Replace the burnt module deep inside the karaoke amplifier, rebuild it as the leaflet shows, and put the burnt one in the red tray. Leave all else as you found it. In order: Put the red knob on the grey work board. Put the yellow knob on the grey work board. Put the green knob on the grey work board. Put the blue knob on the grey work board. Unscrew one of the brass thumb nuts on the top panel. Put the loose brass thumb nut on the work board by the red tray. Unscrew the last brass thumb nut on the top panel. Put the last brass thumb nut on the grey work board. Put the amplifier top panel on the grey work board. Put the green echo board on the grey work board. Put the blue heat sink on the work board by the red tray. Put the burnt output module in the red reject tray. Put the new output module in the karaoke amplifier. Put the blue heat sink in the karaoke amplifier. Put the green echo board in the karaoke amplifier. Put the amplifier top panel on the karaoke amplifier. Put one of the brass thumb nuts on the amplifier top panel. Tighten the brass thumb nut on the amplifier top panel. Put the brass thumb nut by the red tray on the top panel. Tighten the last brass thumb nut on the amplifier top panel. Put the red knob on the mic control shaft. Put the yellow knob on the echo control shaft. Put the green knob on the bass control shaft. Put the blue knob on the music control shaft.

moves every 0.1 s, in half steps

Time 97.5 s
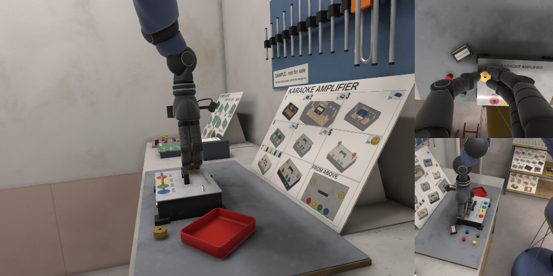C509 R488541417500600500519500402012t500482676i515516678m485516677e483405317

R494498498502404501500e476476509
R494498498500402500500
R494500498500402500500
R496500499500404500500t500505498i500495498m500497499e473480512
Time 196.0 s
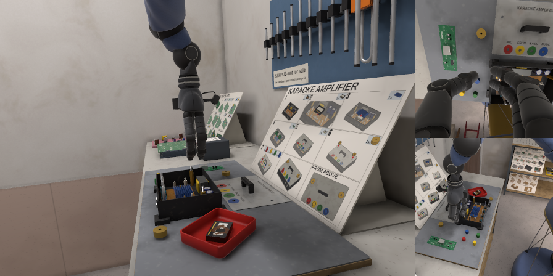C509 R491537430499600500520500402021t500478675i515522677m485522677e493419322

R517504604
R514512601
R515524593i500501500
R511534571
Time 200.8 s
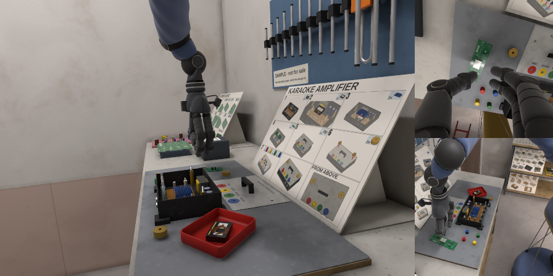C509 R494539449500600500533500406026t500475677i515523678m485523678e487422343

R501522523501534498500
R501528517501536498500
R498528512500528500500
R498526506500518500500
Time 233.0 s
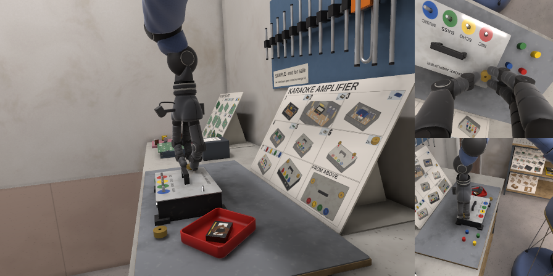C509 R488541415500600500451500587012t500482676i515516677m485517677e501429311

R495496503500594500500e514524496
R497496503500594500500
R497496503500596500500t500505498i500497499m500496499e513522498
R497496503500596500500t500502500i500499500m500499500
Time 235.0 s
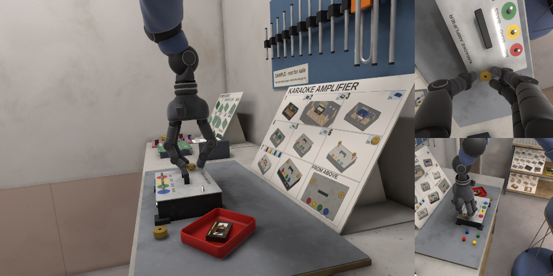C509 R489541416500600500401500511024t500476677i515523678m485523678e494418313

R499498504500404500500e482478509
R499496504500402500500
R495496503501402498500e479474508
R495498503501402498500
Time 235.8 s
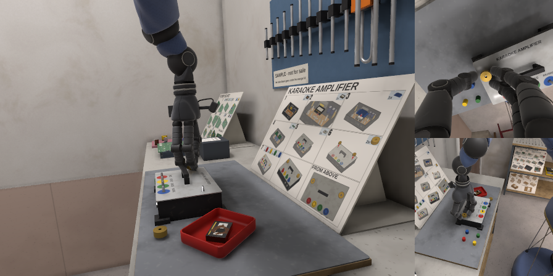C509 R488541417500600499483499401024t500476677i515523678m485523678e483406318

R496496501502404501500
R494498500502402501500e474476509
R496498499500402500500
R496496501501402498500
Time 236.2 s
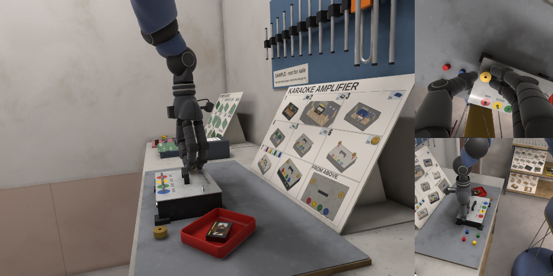C509 R488541417500600500547500412024t500476677i515523678m485523678e477400320

R496496501500402500500e474478511
R494498498500402500500
R494498498500402500500t500501500i500499500e471478512
R497498497500402500500t500505500i500494500m500496500
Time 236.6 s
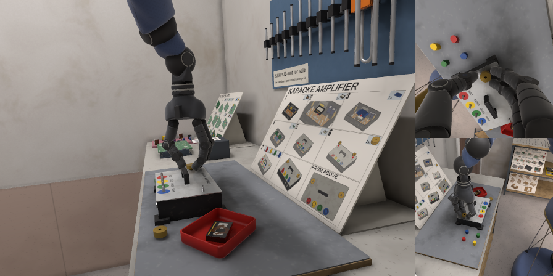C509 R487541417500600500597500477024t500476677i515523678m485523678e470394323

R499498497500404500500t500505500e470478516
R499496497502418501500t500505500i500494500m500496500
R498496499500456500500i500494500m500495500
R498498499t500500499i500498500m500501500
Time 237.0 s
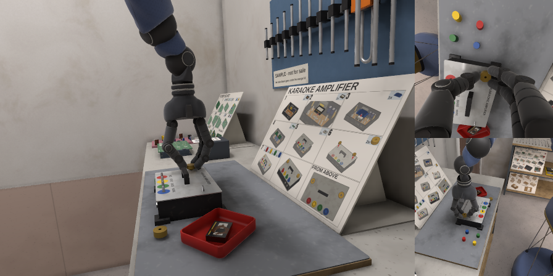C509 R487541416500600500594500533015t500481677i515517679m485519678e464390325

R497498501500500500500t500504498i500497498m500499499
Rt500508497i500495497m500497498
R497498501500516500500t500510497i500493497m500494498e526518489
R497496503500554500500e576554465
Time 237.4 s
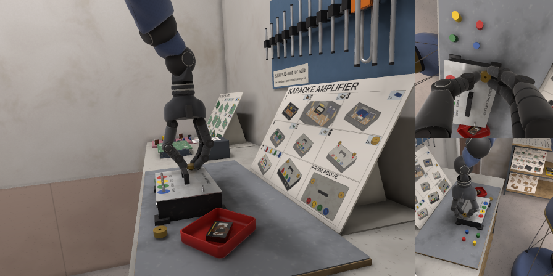C509 R487541416500600500596500529013t500483676i515516678m485519677e466391324

R499496504500584500500m500494498e583562463
R501498503500594500500t500507497m500493498
R499496504498596499500m500494498
R499496504498596499500
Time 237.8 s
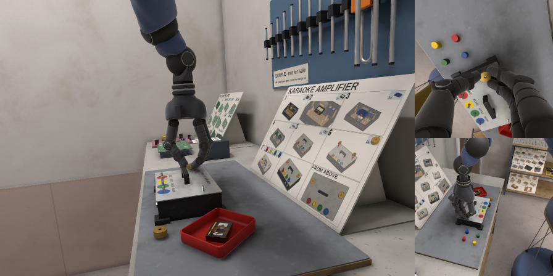C509 R488541417500600500596500471012t500482676i515515678m485518678e479402318

R499498504500596500500e529528494
R499496502501596498500
R499496502498596499500
R499496502500596500500
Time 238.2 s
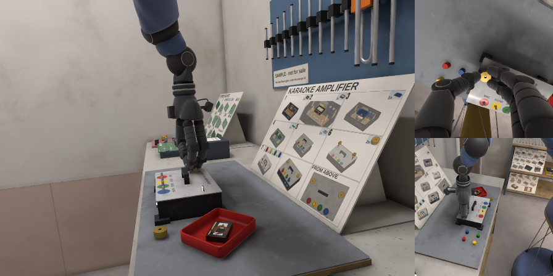C509 R488541417500600500543500410012t500483676i515516678m485518678e485408316

R499498502500594500500e523528495
R499496502500594500500
R499496502498596499500
R500496500498596499500e524528497
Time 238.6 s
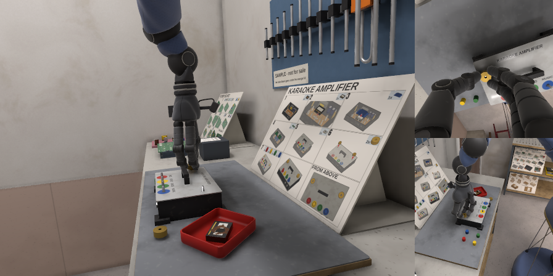C509 R489541417500600500471500404012t500483676i515516678m485518678e491414314

R498496499500594500500
R498496499500594500500e521528494
R498496499500596500500
R497496501500594500500e518524497
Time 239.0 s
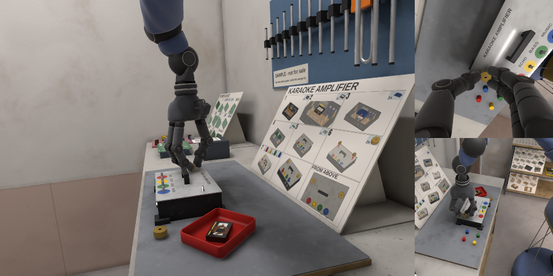C509 R489541417500600500419500441012t500483676i515516678m485518678e495420313

R497496501500588500500e506508502
R497496501500584500500
R496496501500588500500e513520498
R497496501499594502500
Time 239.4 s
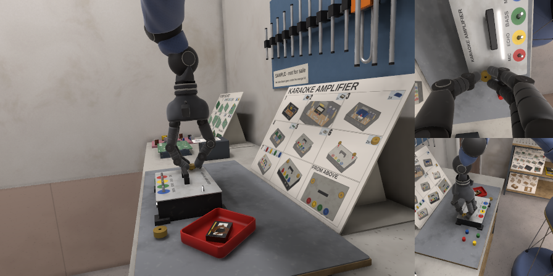C509 R489541416500600500401500514012t500483676i515516678m485518678e497422312

R497496501499596502500e516524497
R496496501500594500500
R496496501500594500500
R495496503500596500500e515526498
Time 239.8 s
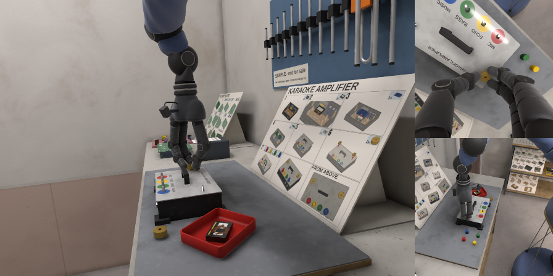C509 R489541415500600500436500577012t500483676i515516678m485518677e501428310

R495496503500596500500
R495496503500596500500e513522500
R497496503500596500500
R497496503500594500500m500496498e511522499
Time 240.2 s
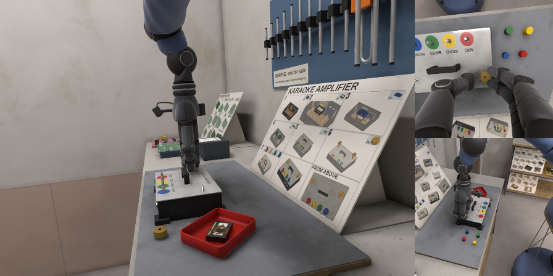C509 R488541415500600500495500600012t500482676i515515678m485517677e503432310

R497496503500594500500t500504499i500498499m500498499
R497494503500596500500t500501500i500501500m500501500e510520501
R497496503500566500500t500499500i500502500m500502500e503504499
R497498501500510500500t500498499i500503500m500503500e487476500
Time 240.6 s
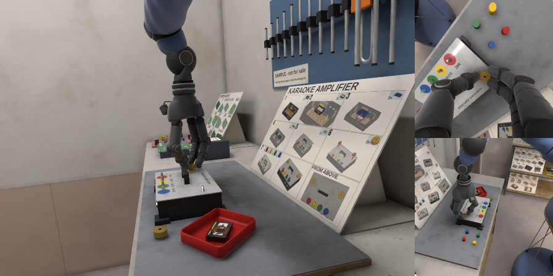C509 R488541416500600500563500577015t500480677i515516678m485518677e505435311

R498498499500462500500t500497499i500504500m500504500e481464500
R498496499500428500500
R500498500500410500500t500498500i500504500m500501500e490482499
R502498501500406500500m500501500
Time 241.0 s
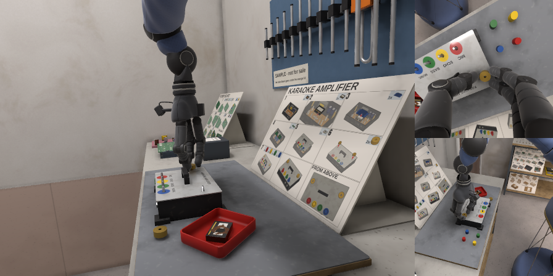C509 R488541416500600500530500595021t500478676i515520678m485521677e501428311

R499496502500406500500t500499500e487480500
R500498500501406498500
R499496502501406498500m500501501e487478502
R499498502500408500500
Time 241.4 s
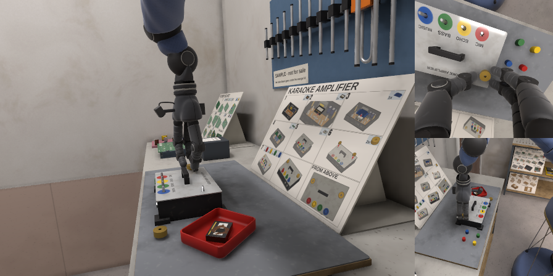C509 R489541416500600500451500587023t500477676i515522678m485522678e497423311

R499496502500412500500
R499498502500416500500
R499498504500414500500
R499498504500410500500
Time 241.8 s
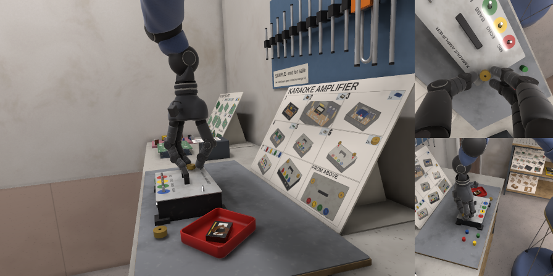C509 R489541416499600500407500537024t500477676i515522678m485523678e495420312

R497498503501408498500
R497496503501406498500e486480506
R497498501500406500500
R497498503500404500500e481478507
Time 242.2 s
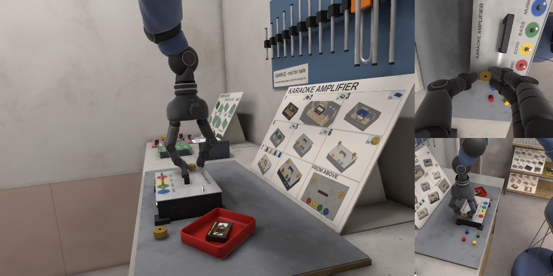C509 R489541417500600500406500467024t500477676i515522678m485523678e492415314

R497498503500404500500
R494496505500402500500e478474510
R495496503502402501500
R496498501501402498500e479476508
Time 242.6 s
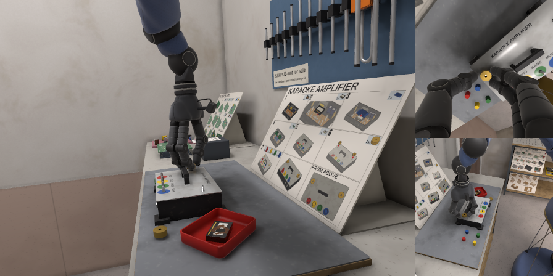C509 R489541417500600499446499416024t500477676i515522678m485523678e486409316

R496498501501402498500
R493498502500402500500e476474511
R496496501500402500500
R496496501500404500500e474476509
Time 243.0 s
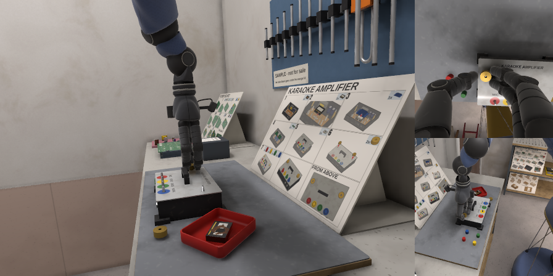C509 R488541417500600500519499402024t500476676i515522678m485523678e480403319

R496498499502404501500
R496498499502402501500e474478509
R496498499500402500500
R494496498500402500500
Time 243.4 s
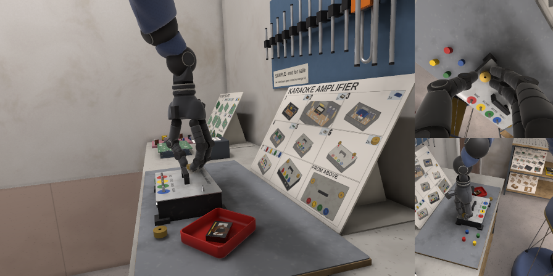C509 R488541417500600500581500441024t500476676i515522678m485523678e473397321

R494498498500402500500t500503500i500496500m500495500
R497498497500402500500t500504500i500495500e468476515
R499498497500404500500m500494500
R498496499500432500500t500504501i500495500m500494500
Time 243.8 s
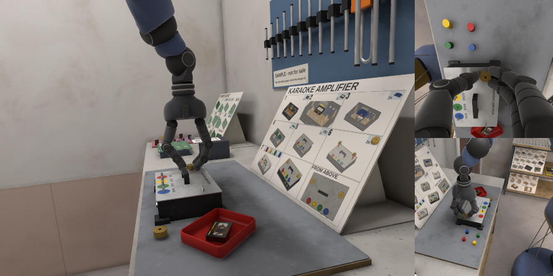C509 R487541416500600500599500513017t500479676i515519678m485519678e466391324

R498498499500472500500t500504500i500495500m500500499
Rt500501500i500499500m500498499
Rt500503498i500498498m500495498
R497498501500502500500t500506497i500496498m500493498
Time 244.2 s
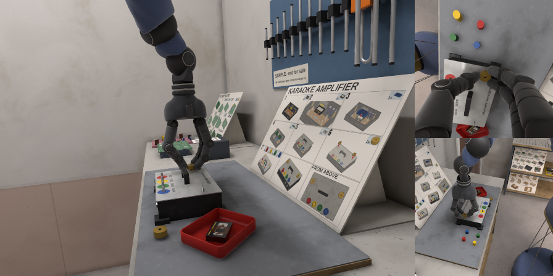C509 R488541416500600500594500534014t500481677i515517678m485518678e465391324

R497498503500530500500e546532479
R497496503501570498500e586562460
R499498502500590500500m500493498
R497498503500596500500t500506498i500496499m500492498
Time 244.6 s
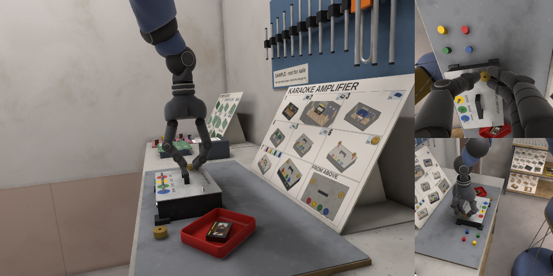C509 R488541416500600500600500491012t500481676i515515677m485517678e477400319

R496496505498596499500t500508497
R499498504500596500500i500496498m500492497
R499498504500596500500i500495498e527530494
R499498502500596500500
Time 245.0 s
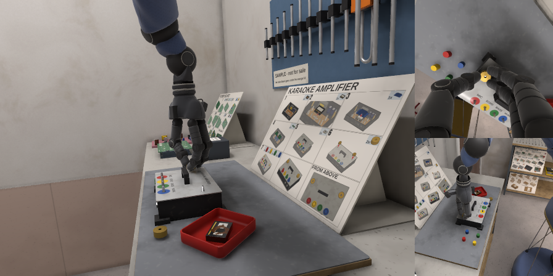C509 R488541417500600500574500432012t500482676i515516678m485517678e484406316

R499498504498596499500
R499498504500596500500e526528498
R499496502500594500500
R499496502500594500500
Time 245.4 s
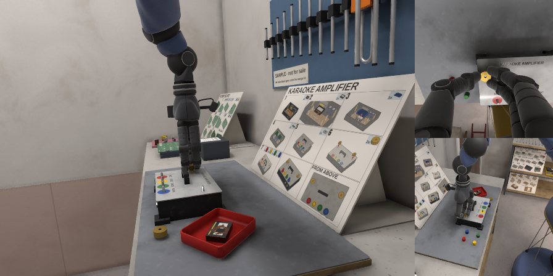C509 R488541417500600500509500400012t500483676i515516678m485517678e489412315

R499498502498596499500e522530496
R500498500498596499500
R500496500500594500500
R500496500500594500500e521526494
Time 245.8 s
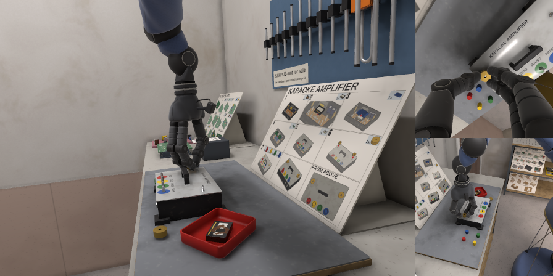C509 R489541417500600500433500426011t500483676i515516678m485517678e494418313

R498498499500596500500
R497498501500592500500e508512501
R498498499500586500500
R498496499498586499500e511516499
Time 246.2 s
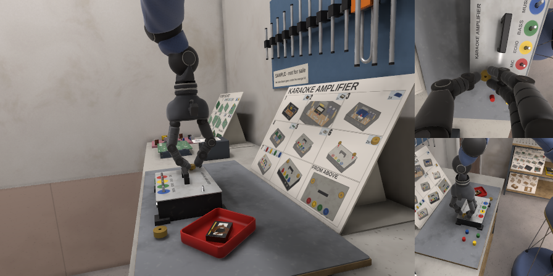C509 R489541416500600500402500479011t500483675i515516678m485517678e496421312

R498498499500590500500
R497498501500594500500e516524495
R498496499500596500500
R496496501500596500500
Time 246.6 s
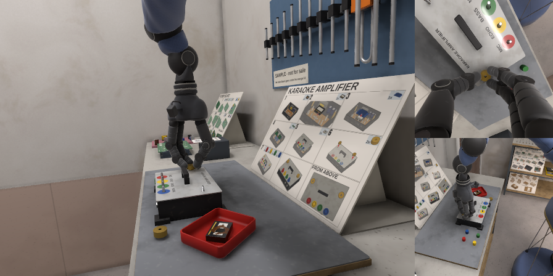C509 R489541416500600500417500555011t500483675i515516678m485517678e499426311

R496498501499594502500e516524497
R496498501499594502500
R496498501500596500500
R496498501500596500500e513524498
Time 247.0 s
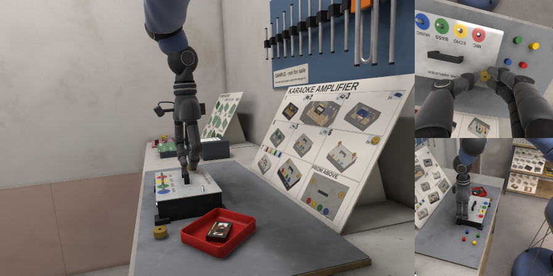C509 R488541416499600500466500594011t500482676i515515677m485516678e503431310

R496498501500596500500
R495498503500594500500t500505498i500496498m500495498e510522501
R495498503500594500500t500502500i500499500m500498500
R495498503500590500500t500499500i500501500m500501500e510520503
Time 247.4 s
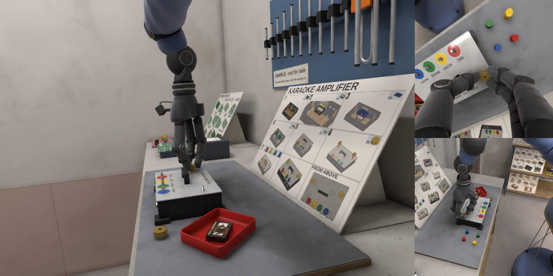C509 R488541416500600500546500589011t500482676i515515677m485516678e505435310

R497498501500546500500t500498500i500503500m500502500e497494501
R497498501500490500500t500497500i500504500m500504500e483468501
R498498499500446500500t500497500i500504500m500504500e481466500
R498498499500418500500
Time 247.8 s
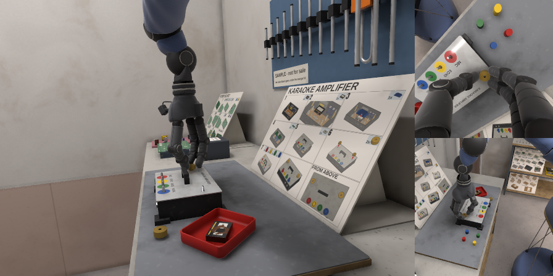C509 R488541416500600500554500584017t500479676i515518677m485519678e502430311

R500498500500406500500i500503500m500503500e490482499
R502498501501406498500t500499500
R499496502501406498500e487480500
R500496500500406500500i500501501
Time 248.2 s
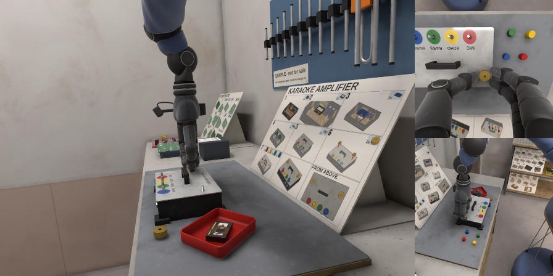C509 R489541416500600500478500597023t500477676i515522677m485522678e499426311

R499496502500406500500e488480505
R500500500500410500500
R499498502500414500500t500499501e486480506
R499498502501416498500e492492504
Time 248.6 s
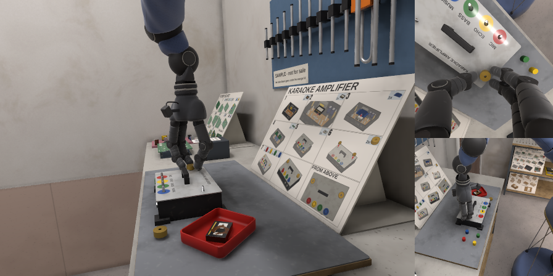C509 R489541416499600500420500560023t500477676i515522678m485522678e496421312

R499496504501412498500
R499498504500408500500
R497496503500408500500
R497496503500406500500e483478507
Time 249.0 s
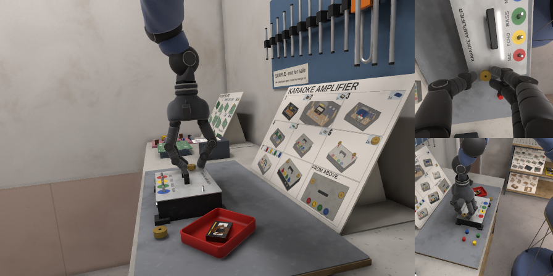C509 R489541416499600500400499495024t500476677i515522678m485522678e494418313

R497498503501406498500
R496498505501404498500e481476509
R497498503500402500500
R495498503500402500500e481476509
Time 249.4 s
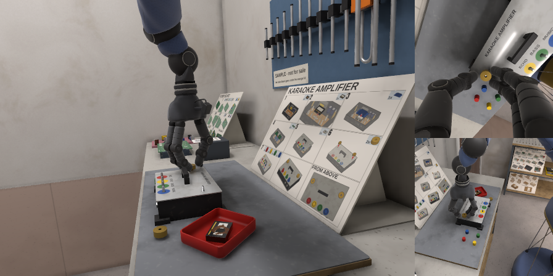C509 R489541417500600500423500436024t500476677i515522678m485522678e489412315

R495498503500402500500
R496496501500402500500e477474507
R496496501502404501500
R494498500500404500500
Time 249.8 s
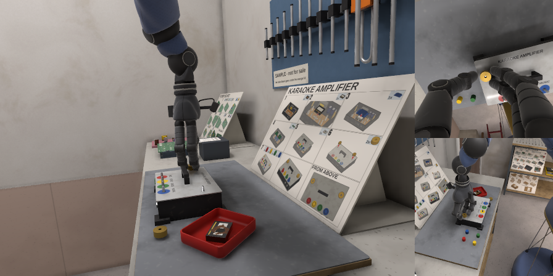C509 R489541417500600499488499401024t500476677i515522678m485522678e483406317

R494498500501402498500e474474511
R496498501503402499500
R496496499500402500500e474476511
R496496499500402500500
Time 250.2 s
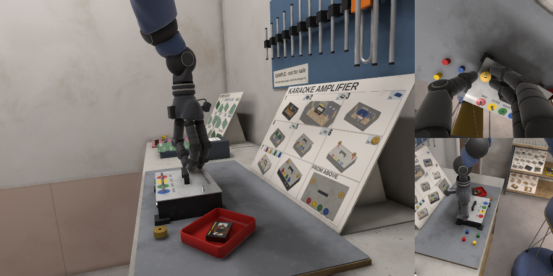C509 R488541417500600500567500426024t500476677i515522678m485522678e477400320

R496498499500402500500e473476512
R497498497500402500500
R494498498500402500500t500506500i500494500m500494500
R496498499500404500500e470480514
